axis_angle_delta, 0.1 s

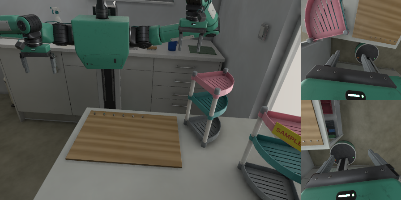R 433 -251 235, 0 0 -100, 0 -100 0, 110. L 491 425 375, 2 0 -100, -13 -99 0, 70. Base. Camera 1355 165 631, -85 10 -52, 9 99 5

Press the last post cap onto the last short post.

right position: 0.0 0.0 0.0
left position: -2.7 -1.1 0.4; rotation: -0.30 0.94 -0.13 0.4
base: 0.0 0.0 0.0
